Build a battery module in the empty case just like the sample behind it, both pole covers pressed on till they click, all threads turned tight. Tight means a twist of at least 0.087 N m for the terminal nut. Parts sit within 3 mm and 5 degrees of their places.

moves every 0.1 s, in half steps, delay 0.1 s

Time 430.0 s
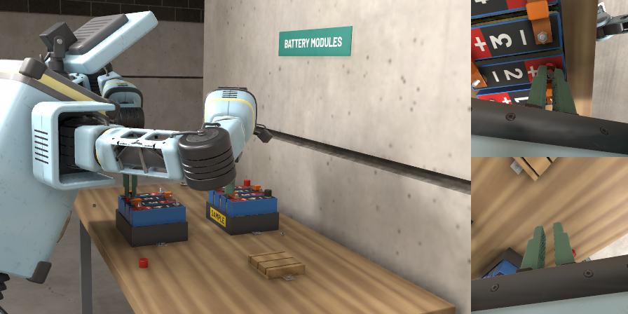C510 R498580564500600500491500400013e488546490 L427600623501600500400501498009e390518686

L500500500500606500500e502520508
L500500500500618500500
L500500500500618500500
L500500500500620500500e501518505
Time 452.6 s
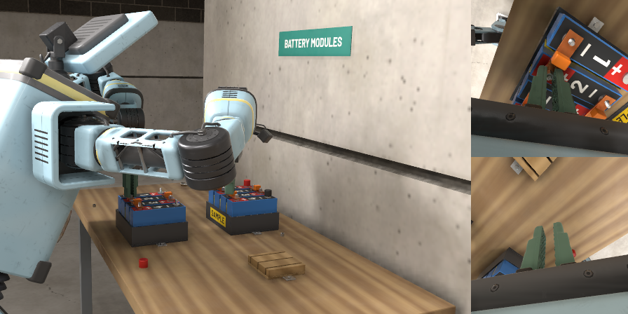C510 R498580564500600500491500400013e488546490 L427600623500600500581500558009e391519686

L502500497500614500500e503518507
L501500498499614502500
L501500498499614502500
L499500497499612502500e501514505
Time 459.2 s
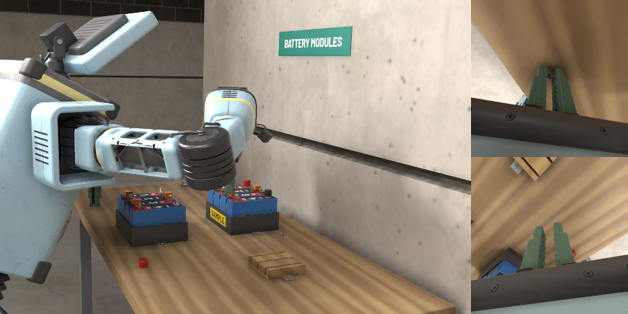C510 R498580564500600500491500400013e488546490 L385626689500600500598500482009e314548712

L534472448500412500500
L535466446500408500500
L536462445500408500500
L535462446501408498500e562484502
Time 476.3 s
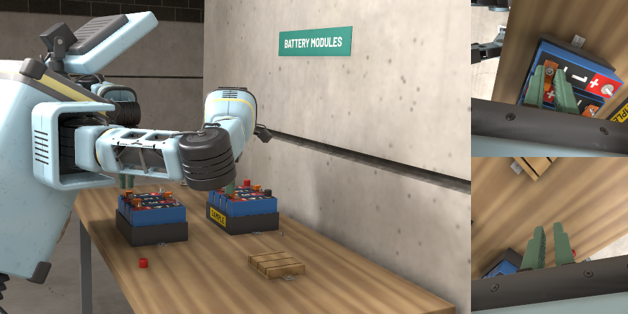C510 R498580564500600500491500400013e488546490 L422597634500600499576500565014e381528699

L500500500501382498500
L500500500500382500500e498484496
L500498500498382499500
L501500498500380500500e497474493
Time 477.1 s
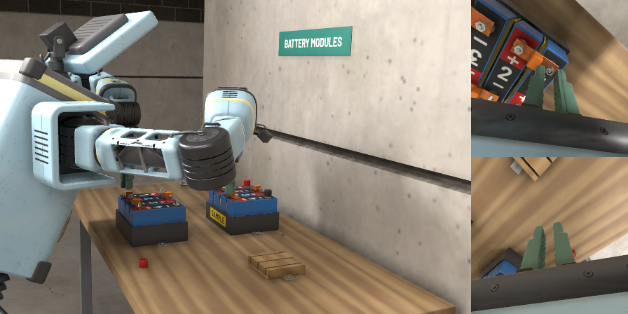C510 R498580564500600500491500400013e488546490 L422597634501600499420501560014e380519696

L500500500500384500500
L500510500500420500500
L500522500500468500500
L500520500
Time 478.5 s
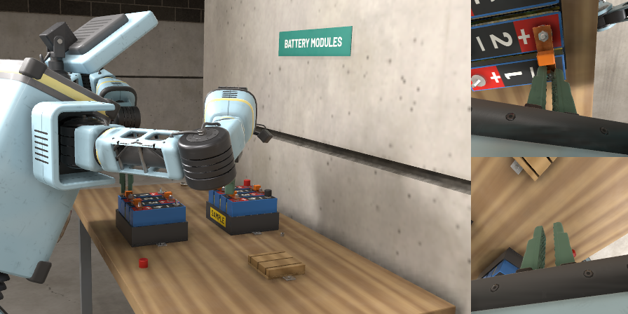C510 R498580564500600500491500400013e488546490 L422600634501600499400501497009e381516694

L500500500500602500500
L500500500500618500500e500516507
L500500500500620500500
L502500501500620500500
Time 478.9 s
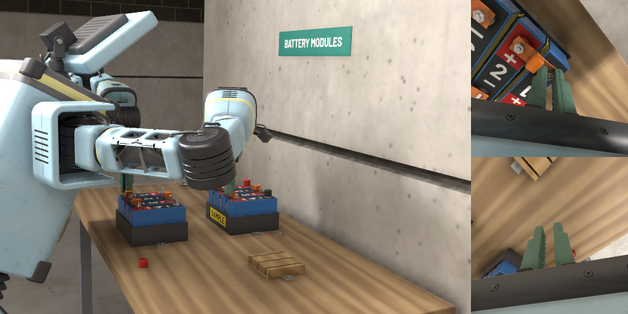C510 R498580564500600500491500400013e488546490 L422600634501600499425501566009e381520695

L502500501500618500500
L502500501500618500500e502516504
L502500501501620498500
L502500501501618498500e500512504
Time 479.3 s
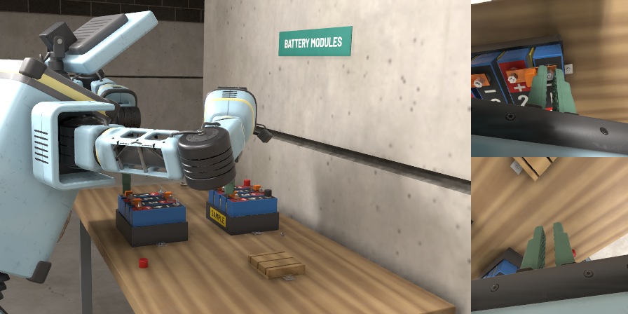C510 R498580564500600500491500400013e488546490 L422600634500600499505501600009e381524697

L501500498500618500500
L500500500500618500500
L500500500500620500500e501512503
L500500500500618500500
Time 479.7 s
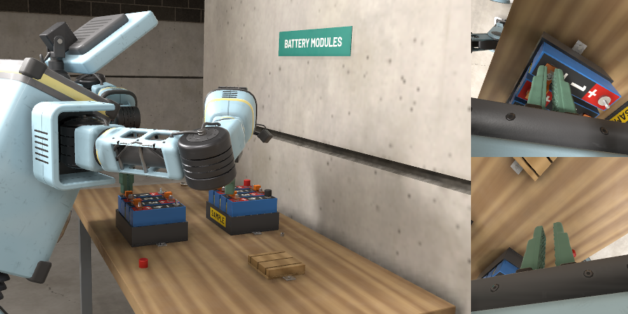C510 R498580564500600500491500400013e488546490 L422600634501600499581500559009e381528698

L501500498500620500500
L500500500500620500500e502512501
L500500500500618500500
L500500500502618501500
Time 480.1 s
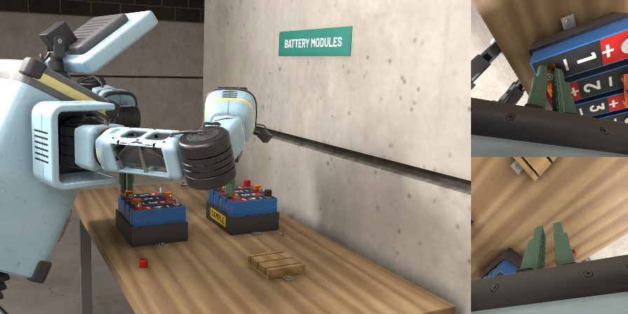C510 R498580564500600500491500400013e488546490 L422600634501600499596499474009e381531699

L500500500502620501500e501508503
L500500500500620500500
L500500500500618500500
L500500500502616501500e502506501
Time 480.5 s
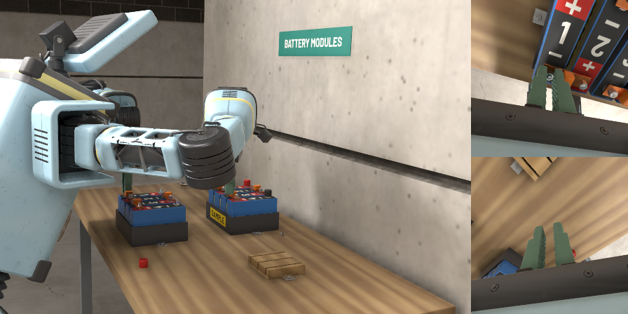C510 R498580564500600500491500400013e488546490 L423600634501600499540499408009e381533699

L500500500502614501500
L500500500500614500500
L500500500500604500500e498506503
L500500500500562500500
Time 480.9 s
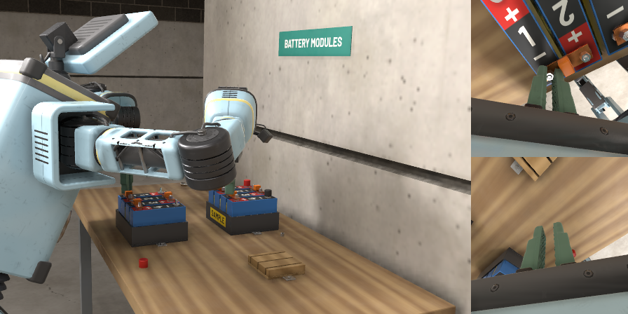C510 R498580564500600500491500400013e488546490 L423600634501600499457500410009e381536700

L500500500502520501500
hold
hold
L499500502500500500510
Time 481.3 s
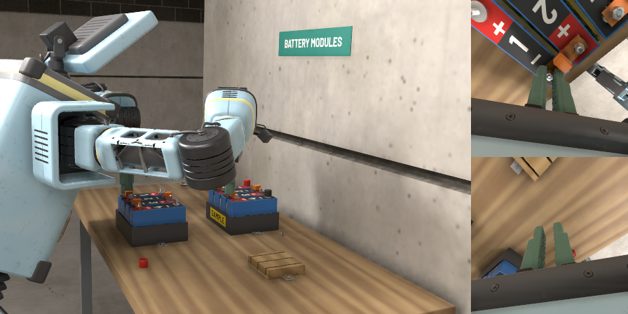C510 R498580564500600500491500400013e488546490 L423600634501600500442500419009e382536700

L499500502500500500505
hold
hold
L500496500
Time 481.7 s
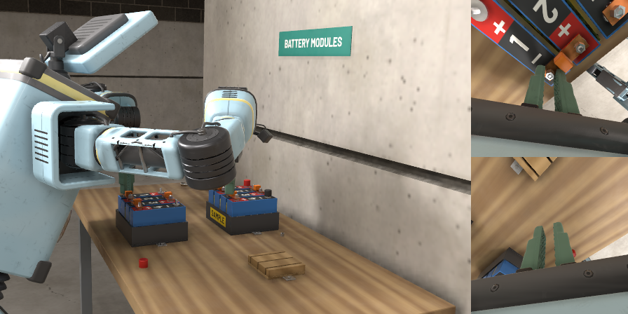C510 R498580564500600500491500400013e488546490 L422600634501600500442500419014e382536700

L500484500
L500476500500488500500
L500482500500446500500
L500494500500404500500
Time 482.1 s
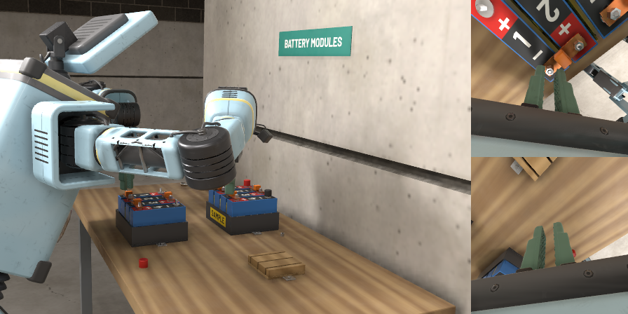C510 R498580564500600500491500400013e488546490 L422597634501600500449500414014e381534700

L500500500500384500500e499484497
L501500498500380500500
L501500498501382498500
L500500500500382500500e496482500
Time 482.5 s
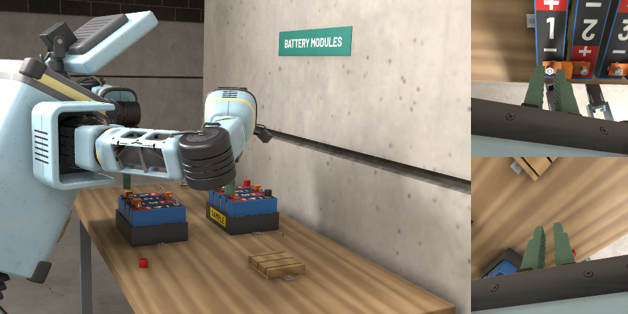C510 R498580564500600500491500400013e488546490 L423596634500600500532500405014e381531699

L500500500498380499500
L500500500501380498500
L498500499500382500500e499480495
L500500500498382499500
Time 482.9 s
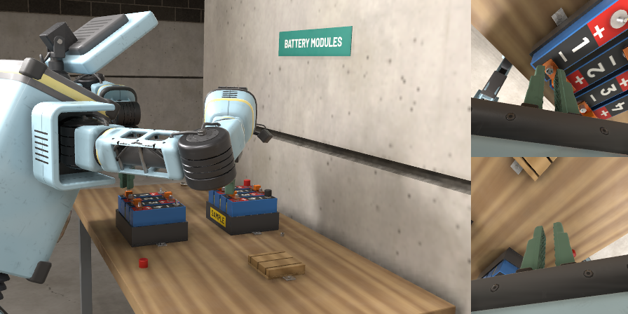C510 R498580564500600500491500400013e488546490 L422597634500600500594500466014e381528698

L500500500500382500500
L500500500500380500500
L500500500500382500500e498476492
L500500500500380500500
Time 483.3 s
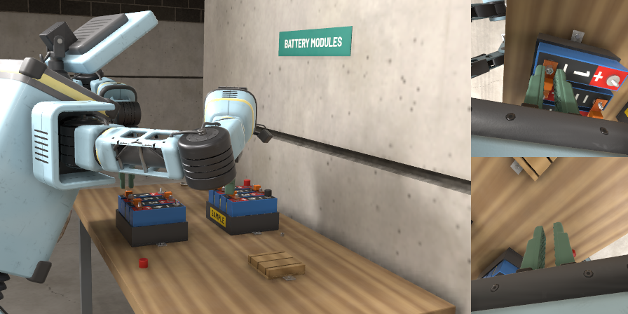C510 R498580564500600500491500400013e488546490 L423597634500600499585500552014e380524697

L500500500501380498500
L500500500501380498500
L500500500500382500500e498478492
L500500500498382499500
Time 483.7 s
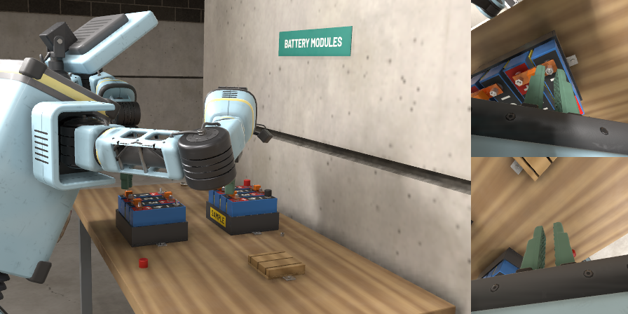C510 R498580564500600500491500400013e488546490 L422597634501600500512500599014e380520696

L500500500500382500500e497474489
L500500500500380500500
L501498498500380500500
L500500500500382500500e499470483
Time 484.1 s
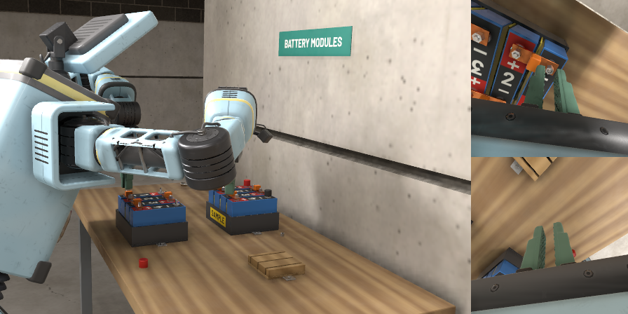C510 R498580564500600500491500400013e488546490 L423597634501600499430501572014e380514693

L500500500500382500500
L500502500500392500500
L500516500500436500500
L500524500500478500500
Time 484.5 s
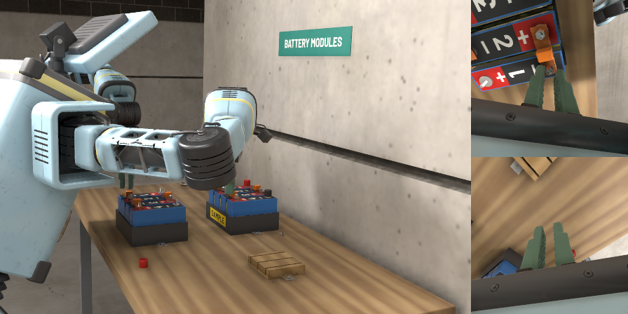C510 R498580564500600500491500400013e488546490 L422597634501600500400501499014e379508690

L500518500
hold
hold
L500498500500502500486
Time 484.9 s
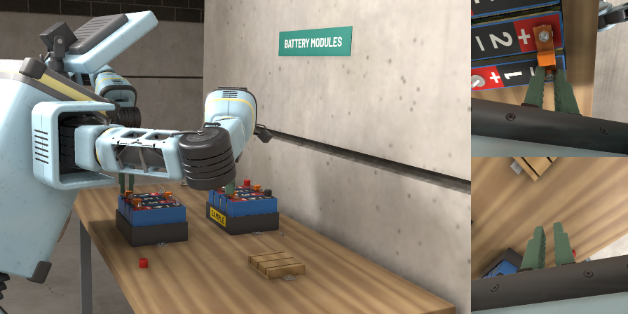C510 R498580564500600500491500400013e488546490 L422600634501600499400501495014e381509689

hold
hold
L500500500500530500500
L500500500500578500500e499512509
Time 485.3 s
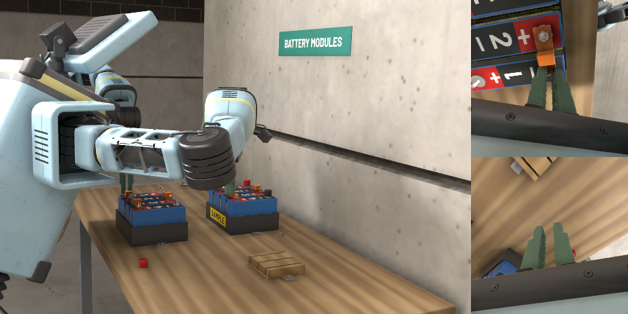C510 R498580564500600500491500400013e488546490 L422600634501600499400501498009e381509690

L500500500500610500500
L500500500500618500500
L501500498500620500500e501524514
L501500498500620500500
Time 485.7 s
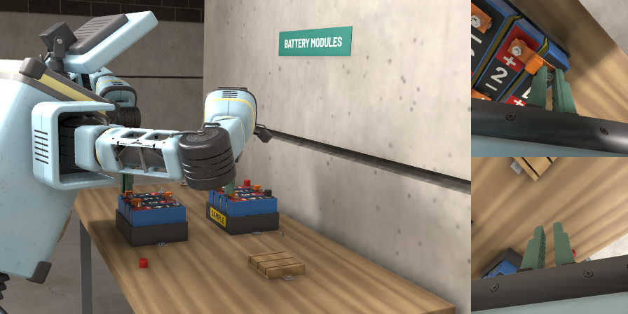C510 R498580564500600500491500400013e488546490 L422600634500600499429501571009e381514692

L500500500500618500500
L500500500500618500500e499522513
L500500500500618500500
L501500498500620500500e500514507
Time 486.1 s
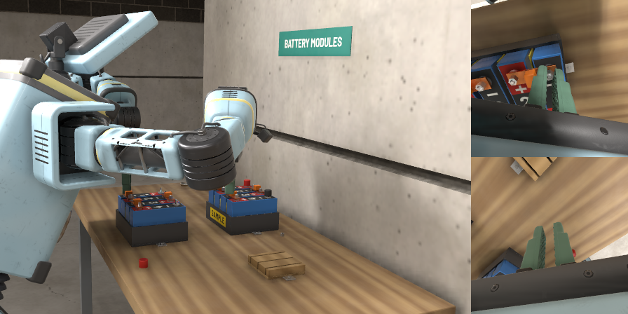C510 R498580564500600500491500400013e488546490 L422600634501600500511500599009e381519695

L501500498500618500500
L500500500500620500500
L500500500500620500500e500520507
L500500500500618500500
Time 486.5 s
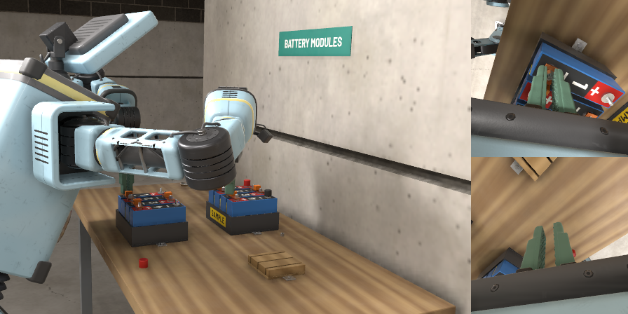C510 R498580564500600500491500400013e488546490 L422600634501600500585500553009e381524697

L500500500500618500500e501512503
L500500500499618502500
L500500500502620501500
L500500500500620500500e502510501
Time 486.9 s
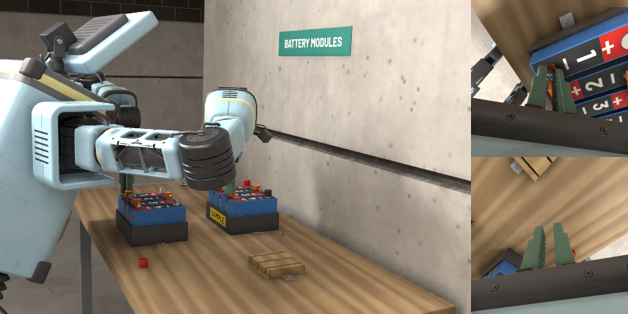C510 R498580564500600500491500400013e488546490 L422600634500600499595499468009e381527698

L500500500500620500500
L500500500502618501500
L500500500502618501500e503514502
L500500500500620500500
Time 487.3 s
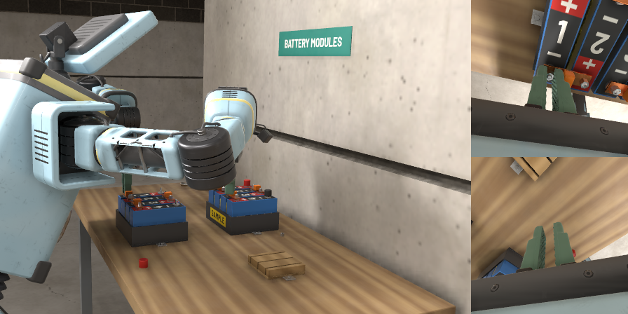C510 R498580564500600500491500400013e488546490 L422600634501600500534500406009e381530698

L500500500500620500500e502512501
L500500500500618500500
L500500500502588501500e503506499
L500500500502540501500
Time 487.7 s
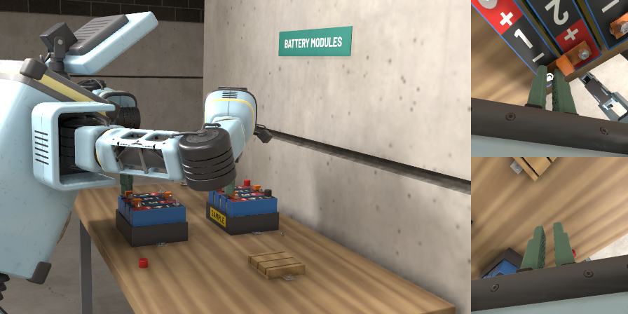C510 R498580564500600500491500400013e488546490 L423600634501600499450500413009e381533699

L500500500500510500500
hold
L500500500500500500510
L500500500500500500505
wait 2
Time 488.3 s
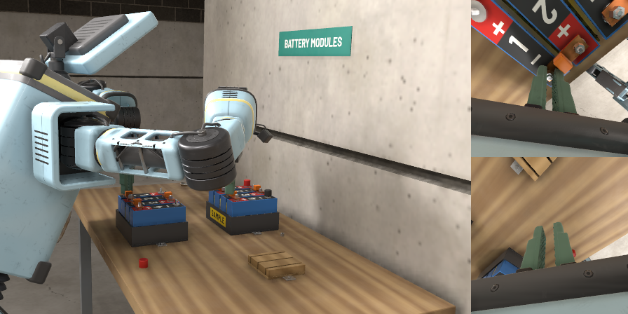C510 R498580564500600500491500400013e488546490 L423600634501600499442500419009e382533699

hold
hold
hold
L499490502
L499476502
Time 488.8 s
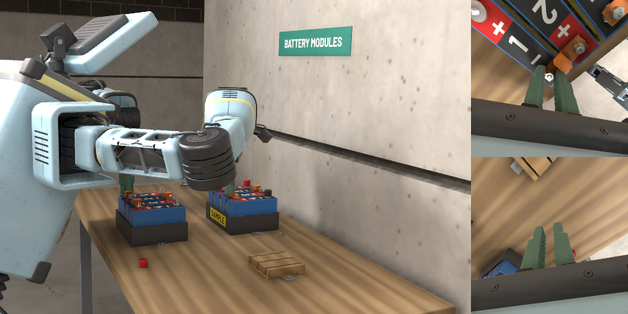C510 R498580564500600500491500400013e488546490 L423600634501600499442500419014e381533699

L500476500500468500500
L501488498500420500500e500476493
L500498500500390500500
L500500500500384500500
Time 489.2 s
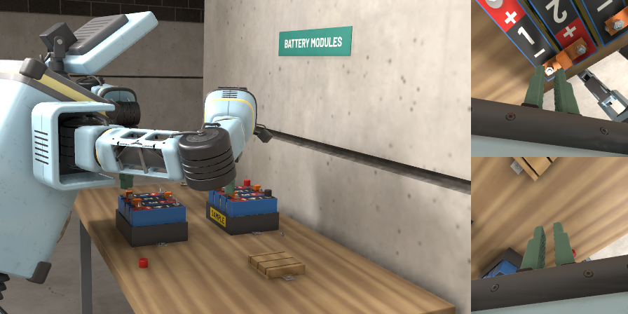C510 R498580564500600500491500400013e488546490 L422597634501600499467500406014e381530699

L500502500500382500500
L500500500500380500500e499480495
L500500500500380500500
L498500499500380500500
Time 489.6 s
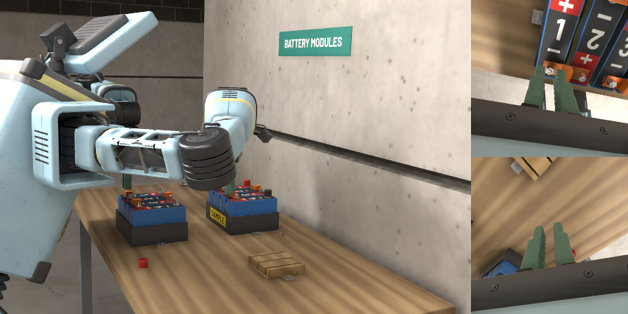C510 R498580564500600500491500400013e488546490 L423597634500600500552500415014e381526698

L500500500500380500500e496476495
L500500500500382500500
L500498500501380498500
L500500500501380498500
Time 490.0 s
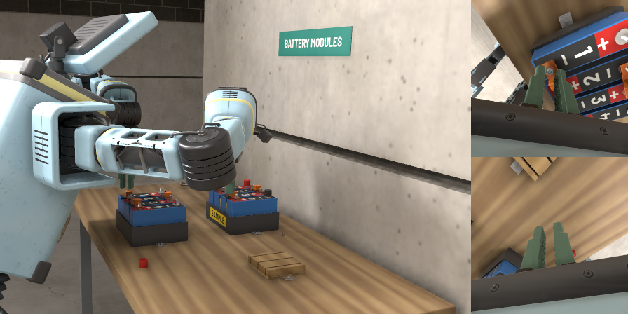C510 R498580564500600500491500400013e488546490 L422597634500600500599500488014e380522696

L500500500498382499500e495476492
L501500498498382499500
L500500500500380500500
L500500500500380500500e498474487
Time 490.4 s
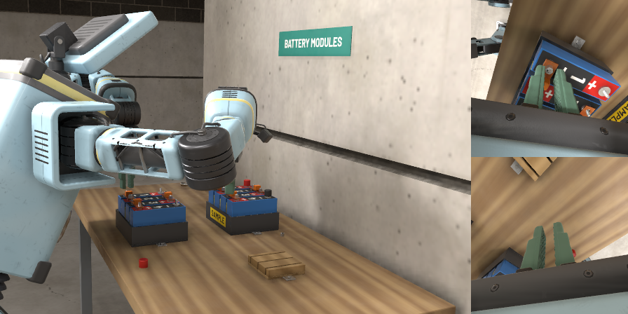C510 R498580564500600500491500400013e488546490 L422597634501600499572500570014e380517695

L500500500500382500500
L498500499500382500500
L500500500500382500500e499470483
L500500500500382500500
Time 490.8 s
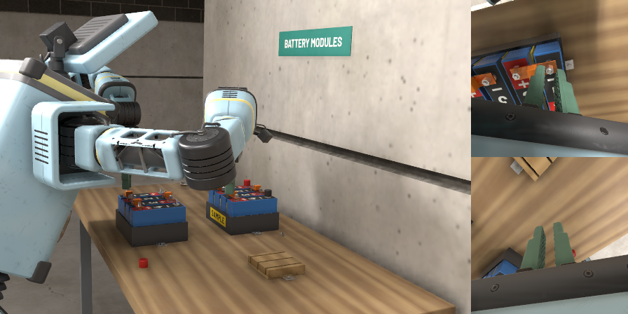C510 R498580564500600500491500400013e488546490 L422597634501600499490501600014e379512692

L500500500500380500500
L500500500500382500500e498468476
L501498498500382500500
L501498498500380500500
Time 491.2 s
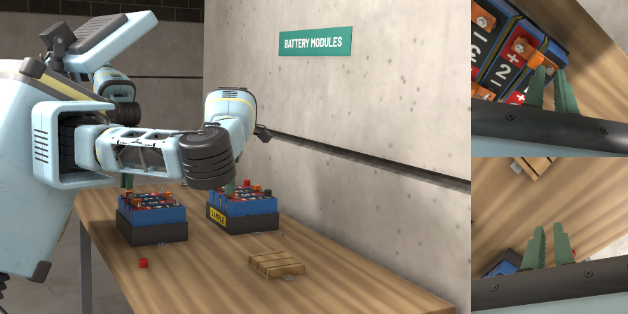C510 R498580564500600500491500400013e488546490 L422597634501600499416501555014e379505688

L500510500500412500500
L500524500500460500500
L500524500
L500512500500500500500
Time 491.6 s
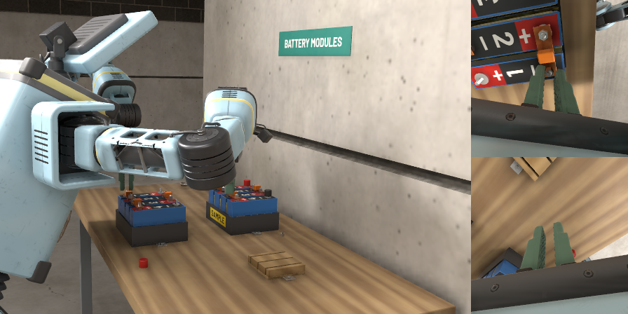C510 R498580564500600500491500400013e488546490 L422599634501600499400501496014e380501683

hold
hold
L500498500500500500486
hold
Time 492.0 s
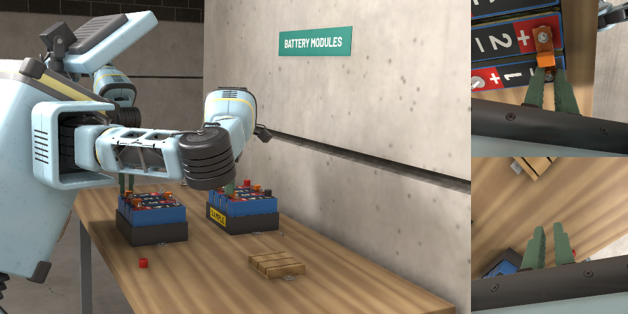C510 R498580564500600500491500400013e488546490 L422600634501600499400501496014e381501683

hold
hold
hold
L502500501500530500500
L502500501500576500500e500518516
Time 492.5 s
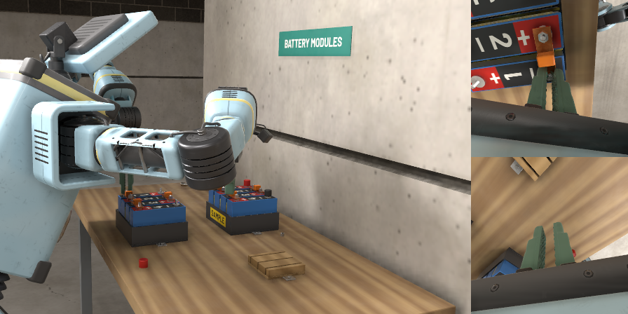C510 R498580564500600500491500400013e488546490 L422600634501600499400501498009e381501683

L502500501500606500500
L502500501501614498500
L502500501501616498500e501530522
L503500499500616500500
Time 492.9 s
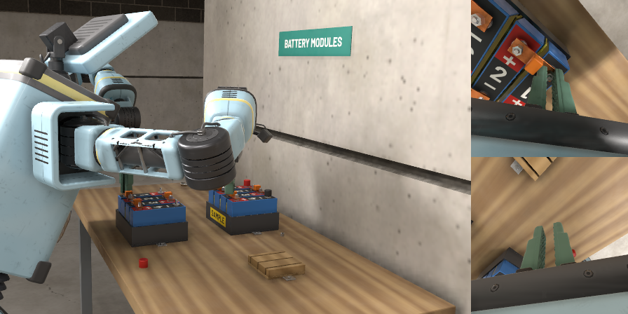C510 R498580564500600500491500400013e488546490 L422600634501600499427501569009e381507688

L503500499500614500500e502526515
L502500501500614500500
L503500499498614499500e499522513
L503500499498616499500
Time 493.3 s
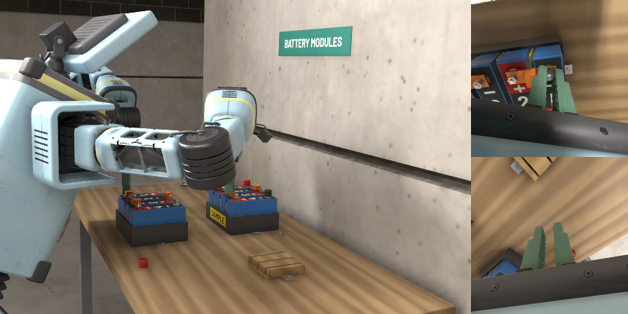C510 R498580564500600500491500400013e488546490 L422601634500600500505500600009e381513691

L503500499500614500500
L503500499500616500500e501520510
L503500499500616500500
L501500498500614500500
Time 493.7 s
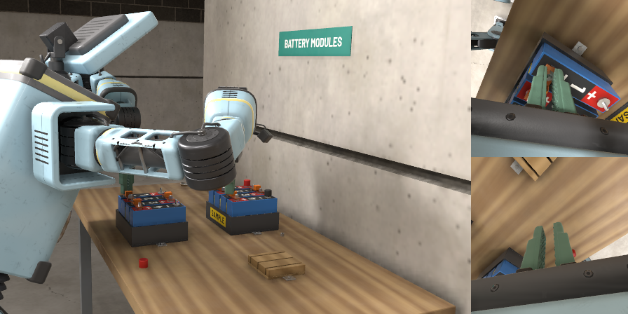C510 R498580564500600500491500400013e488546490 L422601634500600500579500561009e381518694

L501500498500614500500e502520508
L501500498500614500500
L501500498500614500500e502516504
L501500498499616502500
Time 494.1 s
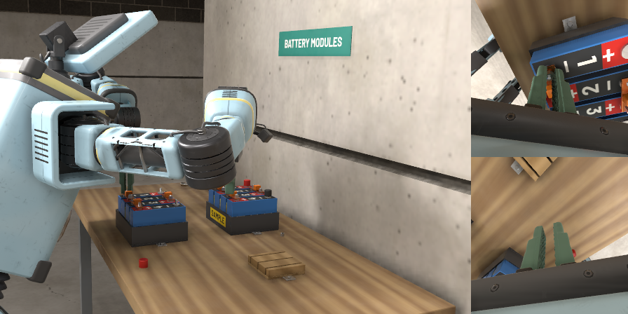C510 R498580564500600500491500400013e488546490 L423601634501600500598499480009e381522696

L499500497500616500500e500512504
L498500499500616500500
L498500499502616501500
L498500499502614501500e502514504
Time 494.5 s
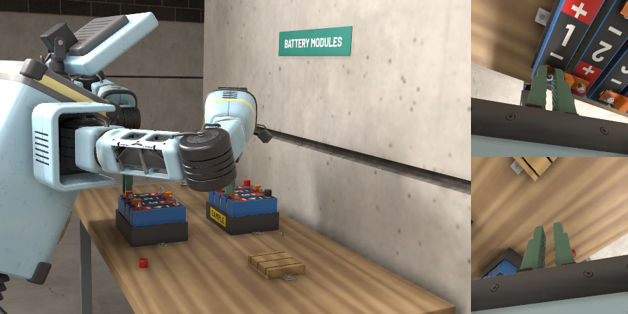C510 R498580564500600500491500400013e488547490 L423601634501600500548499412009e381526697

L498500499499614502500
L498500499499616502500e501512503
L497500501502586501500
L497500501502540501500
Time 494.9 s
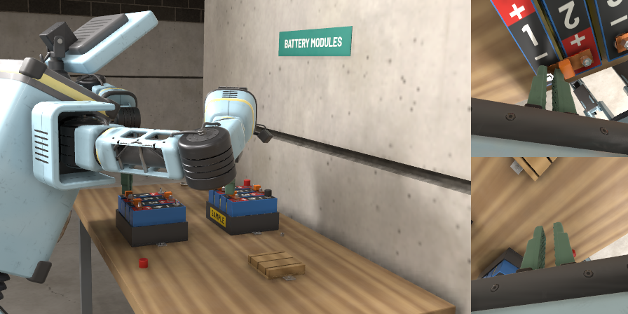C510 R498580564500600500491500400013e488546490 L423601634501600499468500405009e381529698

hold
hold
L499500502500524500500
L499500502500542500500
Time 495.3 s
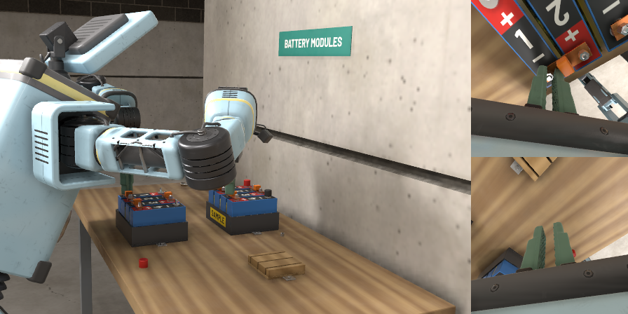C510 R498580564500600500491500400013e488546490 L423601634501600499457500410009e381529698

L499500502502532501500
hold
hold
R510508515500486500500 L499500502500500500510
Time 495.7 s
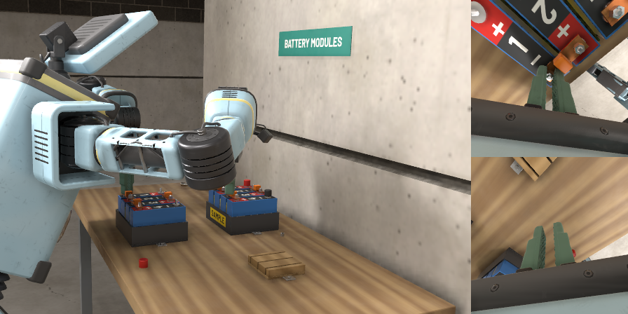C510 R498580564500600500491500400013e488546490 L423601634501600500441500419009e381531699

R520516536500468500510 L499496502500500500504
R538532565500442500500 L500480500
R553546590500418500500 L499460502e490468497
R562558606500404500500 L495432509500496500500
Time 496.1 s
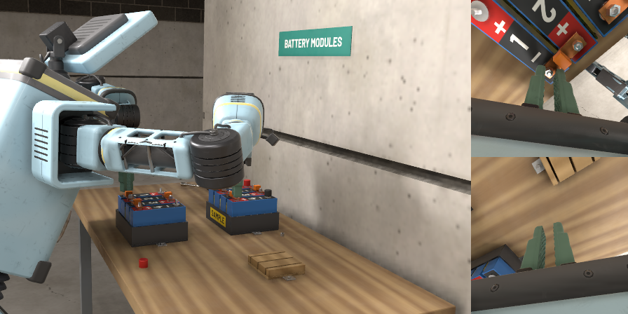C510 R504585575500600500523500403013e492547497 L422598634501600500441500419013e381530699

R565564609500400500500e540522608 L486416520500490500500
R564562611501400498500e531518607 L468430546500478500500
R561560607501404498500e522520607 L450458570500468500500
R560560602500406500500e514524609 L439480585499460502500
